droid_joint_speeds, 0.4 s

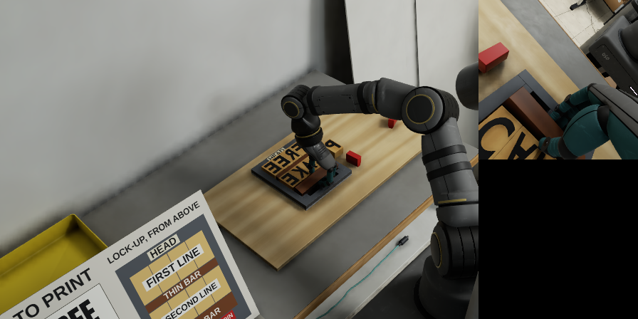R joints 40 49 51 81 -35 87 -167, 487 -75 46, 30 0 -95, -95 -2 -30, 24, tips 12 20 105, 18 56 105, 3 57 106. Torso joints 522. Base. Camera -239 719 1082, 59 -45 -67, -67 -74 -9

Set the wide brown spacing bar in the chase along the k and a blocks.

[0.02, -0.02, 0.00, -0.05, 0.06, 0.06, 0.04, 0.60, 0.001, -0.011, 0.000, 0.002, 0.014, -0.001, 0.000, 0.013, -0.001, 0.000, 0.000, 0.000, 0.000]
